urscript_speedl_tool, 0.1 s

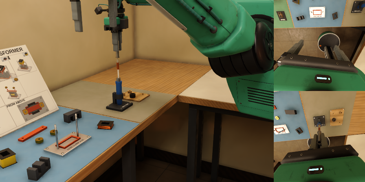R -82 213 1185, 0 100 -1, 44 1 90, 13. L -108 83 811, 0 100 0, 66 0 76, 110. Base. Camera 466, -1 32 95, 100 2 0

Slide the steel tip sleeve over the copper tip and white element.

speedl(in_tool([-0.004, 0.001, 0.042, 0.00, 0.00, 0.00]), a=5) # right
rq_move(255) # right
speedl(in_tool([0.000, 0.000, 0.000, 0.00, 0.00, 0.00]), a=5) # left
rq_move(0) # left
set_base([0.000, 0.000, 0.00])
